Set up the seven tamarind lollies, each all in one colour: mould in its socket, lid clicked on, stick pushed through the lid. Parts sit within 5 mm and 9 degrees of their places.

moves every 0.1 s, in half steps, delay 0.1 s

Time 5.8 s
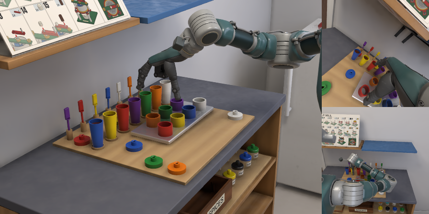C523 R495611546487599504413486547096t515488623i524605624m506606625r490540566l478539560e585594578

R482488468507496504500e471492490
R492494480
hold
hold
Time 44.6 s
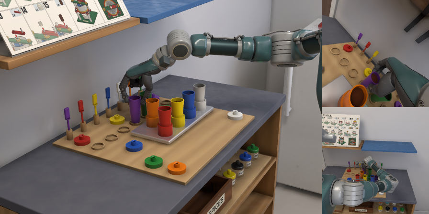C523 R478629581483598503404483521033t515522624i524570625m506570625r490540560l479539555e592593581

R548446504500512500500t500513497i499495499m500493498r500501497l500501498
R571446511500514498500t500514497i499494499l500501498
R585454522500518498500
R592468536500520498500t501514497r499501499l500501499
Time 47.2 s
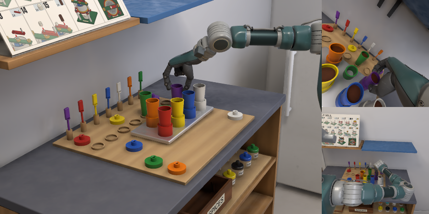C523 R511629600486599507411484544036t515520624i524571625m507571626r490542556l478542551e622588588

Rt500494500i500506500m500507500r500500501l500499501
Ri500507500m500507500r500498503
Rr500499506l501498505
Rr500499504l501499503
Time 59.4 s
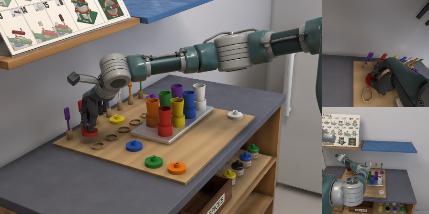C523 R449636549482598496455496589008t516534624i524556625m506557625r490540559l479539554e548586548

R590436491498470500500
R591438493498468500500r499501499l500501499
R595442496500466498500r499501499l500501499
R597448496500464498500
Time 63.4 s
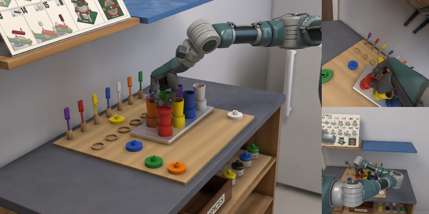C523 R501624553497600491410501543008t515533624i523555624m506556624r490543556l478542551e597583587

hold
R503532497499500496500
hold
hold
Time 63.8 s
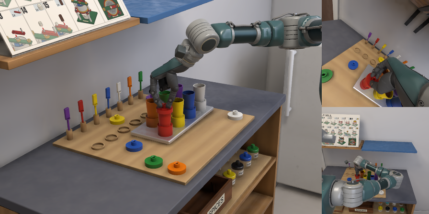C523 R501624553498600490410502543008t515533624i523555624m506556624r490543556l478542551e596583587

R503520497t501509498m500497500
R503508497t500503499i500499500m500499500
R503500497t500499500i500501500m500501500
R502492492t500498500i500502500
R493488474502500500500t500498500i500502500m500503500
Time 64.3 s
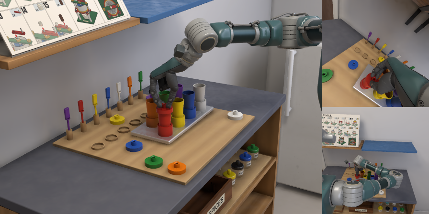C523 R500624553499599490410504543010t515531624i523555624m506557624r490543556l478542551e596582587

R480486451506500501500t500498500i500503500m500503500
R470496422510500502500t500496500i500504500m500504500
R468512403510502502500t500498500i500506500m500505500r500499502l500499501e424514465
R475534395510502502500i500506501m500504501l500498504
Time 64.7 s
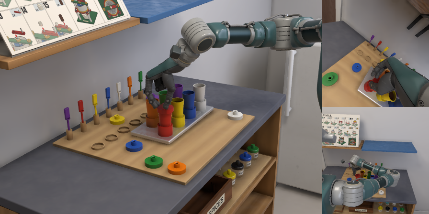C523 R496622543498600494410501543017t515528624i523559624m506561624r490543556l478542551e584584582

R487548397510502502500i500505501m500503501r500498506l501497504
R498562403508500502500m500502501r500499504l501498505
R500564412506500501500i500502500l501500503
R501556431504500501500r500500502l500500503
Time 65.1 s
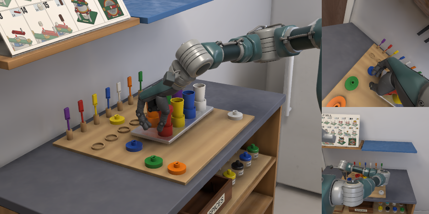C523 R494633523497600500410497544022t515528624i523565625m506565625r490541561l479539556e573592572

R499542449r500500502l500500503
R500524473r500500502l500500502
R500508490r500500502l501500502e495498497
Rr500500502
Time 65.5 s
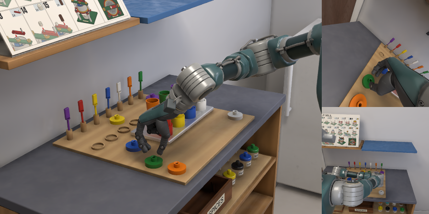C523 R493640515497600501410497544023t515528624i523566625m506565625r490541564l478539559e570596568

hold
hold
R502514498
R504526501502500500500t500502500i500498500m500498500r500499501
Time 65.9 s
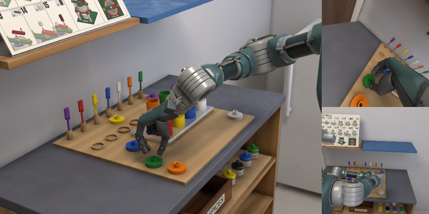C523 R493640515497600501410497544023t515528624i523566625m506565625r490541565l479539560e570595568

R504530501t500505500i500496500m500496500
R500520500i500496500
Rt500504500i500496500m500496500
Rt500503500i500496500m500496500
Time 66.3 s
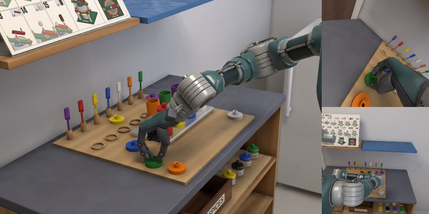C523 R494645516497600502410496544015t515532624i523562625m506562625r490540566l479539560e571597568

Rt500503500i500496500m500496500
R500504498t500504500i500495500m500496500
Rt500505500i501500500m500501500
Rt500503499i500499499m500499499
Rt500507498i499497499m500497499r500501498l500500499
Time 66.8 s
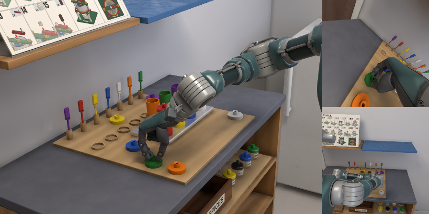C523 R494645515497600502410496544011t515533625i524559625m506559625r490540566l479539560e571597568

Rt501510496i499494498m500494497r500500497l500500497
Rt501511496i499494498
R502492502t501511496i499494498m499494497r500500497l501500497
R503472513t501511497r500500497l501501497
R505444532m500495499r500500497
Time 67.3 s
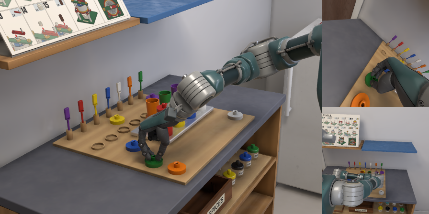C523 R494643517497600502410497544007t516535624i524557625m506557624r490540562l479539556e571597569

R507422553r500500497l500500498e522454540
R510412568r500500497l500500498e531444547
R510410578e539444547
R511418584m499495498r500501498l500501498e546448545
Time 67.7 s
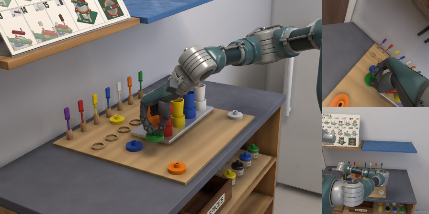C523 R495627530497600502410496544007t516535624i524558625m507557625r491540559l479540553e577587577

R511424590
R512436597
R513450603r499501499l500501499
R513468609
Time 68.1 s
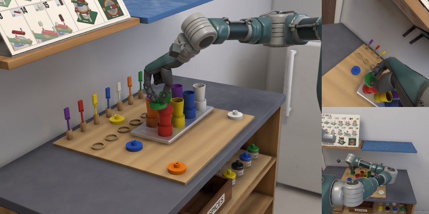C523 R498614549497600502410496544007t516535624i524558625m506557625r490541557l479541552e588579585

R514484616
R514500616t500510497r500501499e561486519
R515512614e560486517
R514518599e547496510
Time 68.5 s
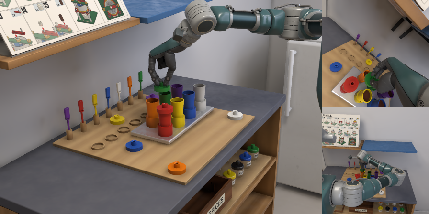C523 R500612570497600502410496544007t516535624i524558625m506557625r490542556l478542551e598576589

R510518576e534502505
R507514544
R504506519
hold
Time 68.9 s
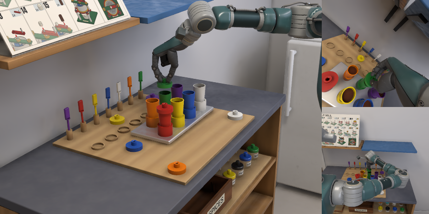C523 R502616585497600502410496544007t516535624i524557625m506557625r490542556l478542551e606576590

hold
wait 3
Rt499510497r500501499
R501498494
hold
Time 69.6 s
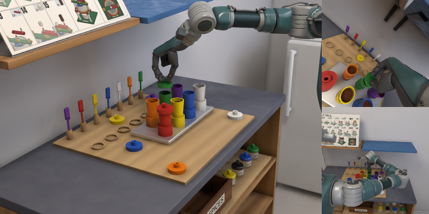C523 R502616585497600502410496544007t516535624i524557625m506557625r490542556l478542551e606576590

hold
hold
R500516498
R500530498502500502500
R501532496
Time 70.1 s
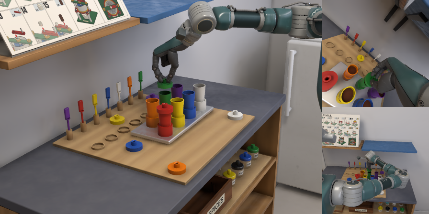C523 R502616584496600502410496544007t515535624i524557625m506557625r490543556l478542551e606576590

R501520496
R501516496
R500518498
R500522498500500498500
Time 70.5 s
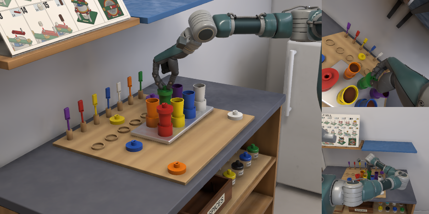C523 R502622584495600502410495544007t515535624i524557625m506557625r490543556l478542551e607578590

R500528498497500493500
R500536498496500491500
R502544498496502491500t499512496i499497499m501498501
R504544501496502491500t501513496i499497499m501498501
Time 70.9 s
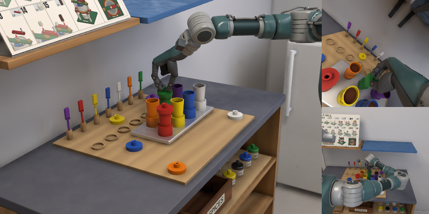C523 R501623584496600502410496544007t515533625i523555624m505555622r490543556l478542551e605579589

hold
hold
R506544499497500495500
hold
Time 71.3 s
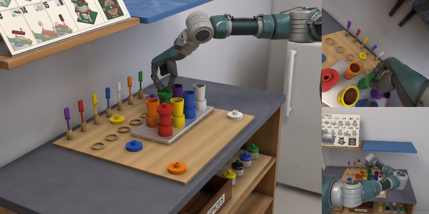C523 R501623584498600502410497544008t516532625i523555624m506554622r490543556l478542551e604579589

hold
R506550499495500493500
R504554499496500491500
R506556499
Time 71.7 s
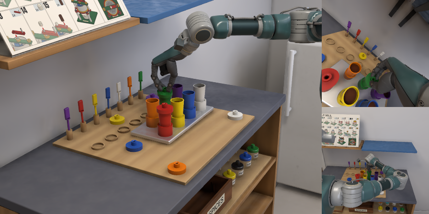C523 R501623584498600502410497544008t516532625i523555624m506554622r490543556l478542551e604579589

R506556499496502491500
hold
hold
hold
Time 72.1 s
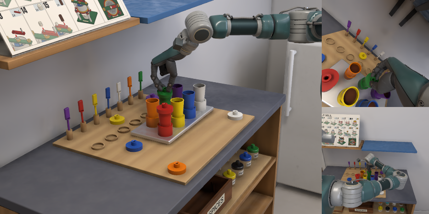C523 R501623584499600501410498545008t516531625i523554624m506554622r490543556l478542551e604579589

R506562499496500491500
R506566499
R506568499
R508568500496500491500
hold
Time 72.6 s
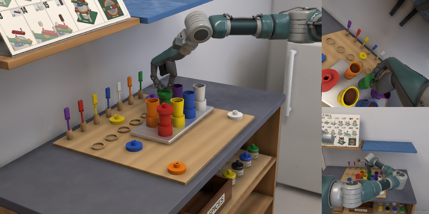C523 R500623584499600501410499544008t516531625i523554624m506553622r490543556l478542551e603579589

hold
R507540497499502496500
R507514497500502500500
R507496497501500504500e519490506
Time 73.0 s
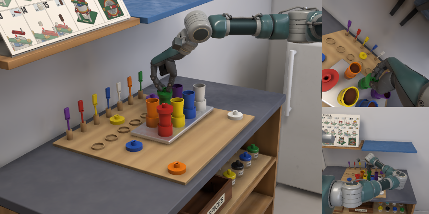C523 R500623584499600501411499545008t516531625i523554624m506554622r490543556l478542551e603579589

R507482495501500504500
R506466493
R504454493500500502500t500510497i499494498m499495497
R503464495
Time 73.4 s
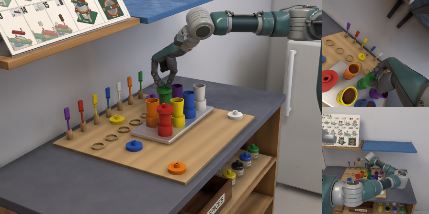C523 R501617584497600502411497545007t516534624i524557625m506556625r490543556l478542551e605576590

hold
hold
R500500498
hold
hold
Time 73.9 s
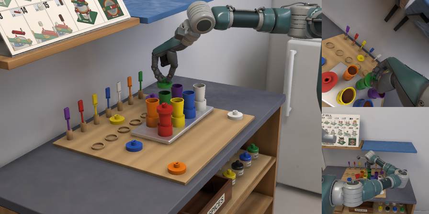C523 R501616584497600502411497545007t516534624i524557625m505555624r490543556l478542551e605576590

R502516502493500503500
R503532507487500503500
R503534507
R500522500496500501500
R499516496
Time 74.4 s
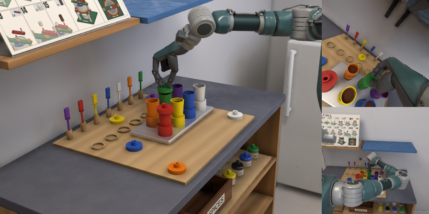C523 R501621585496600496411498545007t516534624i524557625m505555624r490543556l478542551e607578590

R501516496
R500518498498500498500t499509498m500494498
R500518498497500495500
R500522498497500493500
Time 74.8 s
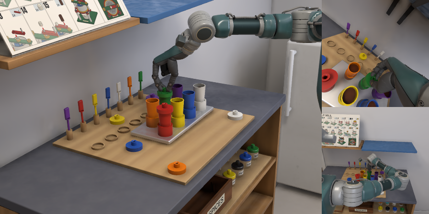C523 R501623585496600494411499545007t516534624i524556625m506555624r490543556l478542551e606579590

R500528498497500493500
R500528498
R502528498499500496500t500512496i499496499m500498499
hold
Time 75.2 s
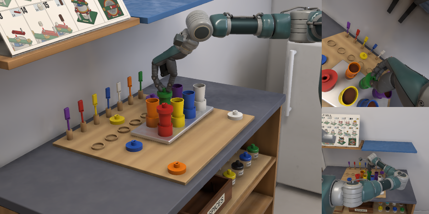C523 R501624585498600493411502545007t516534624i524556625m506555624r490543556l478542551e605579589

hold
hold
R503518497t500506498i500498499m500499499
R503510497t500500501i501500500m500500501
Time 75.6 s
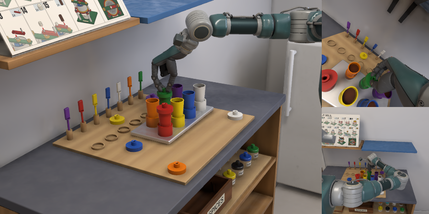C523 R501624585498600493411502545007t516534624i524556625m506555624r490543556l478542551e605579589

R503504497t500499500i500501500m500501500
R503496497t500498500i500502500m500502500
R499486496502508498500t500498500i500503500m500503500
R495478495502516500500t500497500i500504500m500504500
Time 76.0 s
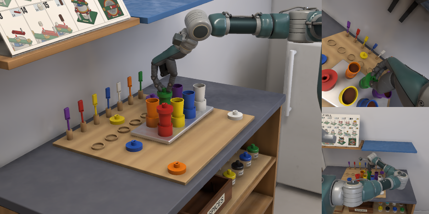C523 R501623585500600493411503545010t516532624i524558625m505557624r490543556l478542551e605579590

R488474491502524502500t499495500i500507501m500507501r500499504l500499501
R481482492502526500500t499496500m500507501r500499503l500498505
R473490492504530501500t499498500m501505501r500498507l500499504
R469500491504534501500r500499504l500499503e452500488
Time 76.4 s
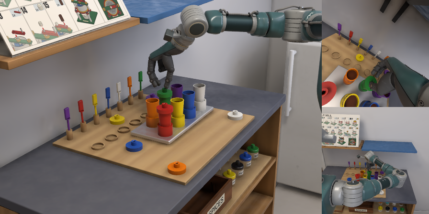C523 R498619585498600494419502559022t516527624i524564626m506564625r490542559l478540554e601578589

R465510492504536501500l500500502
R462520494504538499500m500501500r500500502
R462534496504540499500l501500502
R464544498504542499500r500500502
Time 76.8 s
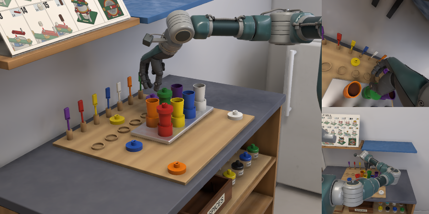C523 R489623584497600498440500580023t515527624i524565626m506566625r490541563l478540557e587580584

R465554503504542499500r500500502l500500502
R462560504504542499500l500500502
R458562503504542499500r500500502
R451560502504542499500
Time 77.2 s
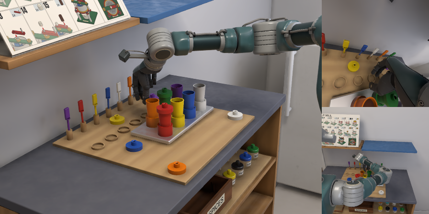C523 R482633585498600500462499593023t515527624i524565626m506566625r490541565l478540559e577584578

R435544496504538499500
R424526490504534499500
R427504486502526498500
R440492485502518498500
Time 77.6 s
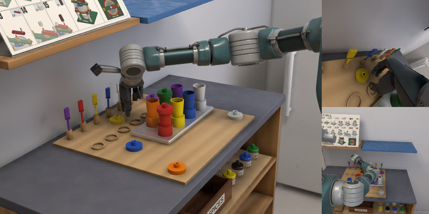C523 R467642585500600503489497599023t515527624i524565626m506566625r490541566l478540559e554586557

R465486491502510500500
hold
hold
hold
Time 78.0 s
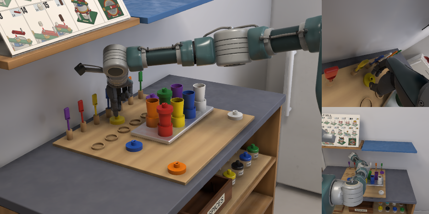C523 R463640584500600504494496600023t515527624i524565626m506566625r490541566l478540559e548583550

hold
hold
R500510498
R502522500t500503500i500496500m500498500
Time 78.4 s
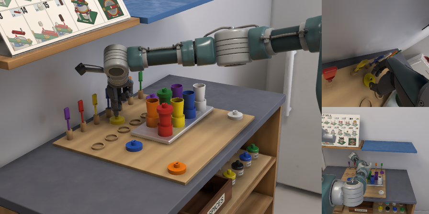C523 R462640584500600504494496600023t515527624i524565626m506566625r490541566l478540559e548583550

R502526500t500506500i500493500m500495500
R502516498
R503506497t500505500i499493499m500495500
Rt500505500i499493499m500495500
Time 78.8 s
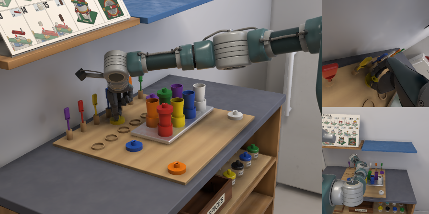C523 R462644585500600504494496600012t515532625i524558626m506561625r490541566l478540559e547584547

Rt500505500i500494500m500495500
Rt500506500i500499500m500501500
Rt500505498i499498499m500499499
Rt501509497i498496498m500497498r500500498l501500498
Rt501512495i498493497m500493497r500500497
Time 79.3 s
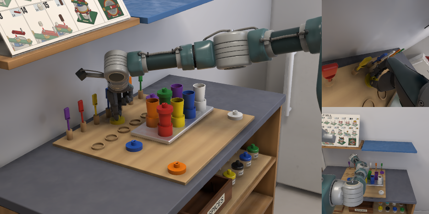C523 R462644585499600503494496600008t515535625i524556626m506559625r490541565l479540558e547584547

Rl501500497
Rt501512496i499493497r500500497
R503498495500496500500r500500497l500500498
R504490489500490500500l500500498
R513480470500484500500r500500497l500500498e530504543
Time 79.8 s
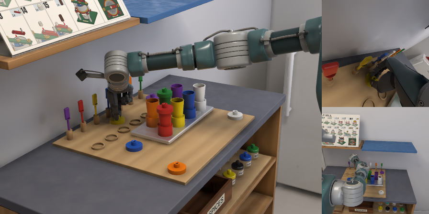C523 R462644584500600503491497600007t515535624i524555625m507558625r490541561l479540555e548585549

R522470445502476500500e543506558
R532464425502470500500r500500497l500501498e550506562
R543454415500466500500e553502560
R553442413498464500500e553496558
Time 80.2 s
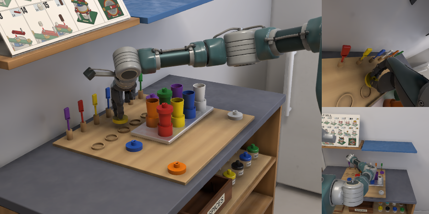C523 R468638571498600504472496596007t515535624i524555625m507558625r491540558l479540553e558586562

R563428426498464500500r499501498l500501498e555484559
R569418445500464502500
R574412469500464500500
R580412488498466500500
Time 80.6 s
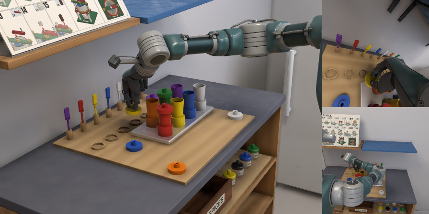C523 R482623560497600503449495586007t515535624i524555625m507558625r490541557l478541551e570582574

R586418508498468500500t502512496r500502499
R593434524500468500500
R597468535500470500500e615478553
R592500538500474500500
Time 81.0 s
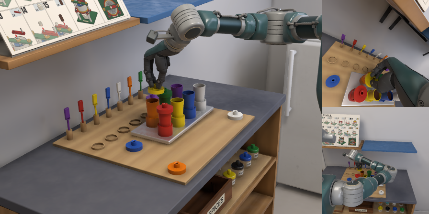C523 R500610564496600502431495573007t515535624i524555625m507558625r490543556l478542551e590577586

R571524532498482500500
R545530520498488498500
R521522509
hold
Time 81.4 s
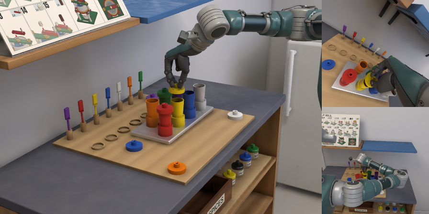C523 R511615569497600501425497566007t515535624i524555625m507558625r490543556l478541551e604577590

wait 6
R500498498
hold
hold
R498516498502500498500
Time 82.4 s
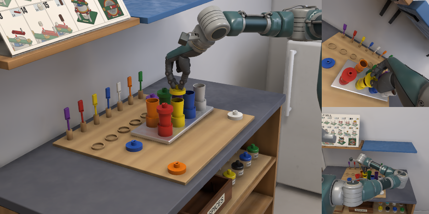C523 R511615569497600501425497566007t515535624i524555625m507558625r490543556l478541551e604577590

R497532495505500497500
R497534493
R499522496
R500516498
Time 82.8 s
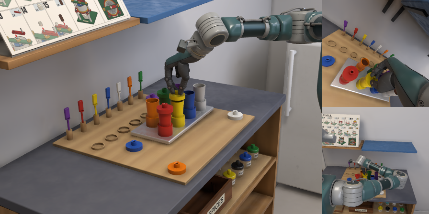C523 R510620569498600503425497566007t515535624i524555625m507558625r490543556l478541551e603579589

R502518498
R500518498498500498500
R498516498497500495500
R498522498495500493500
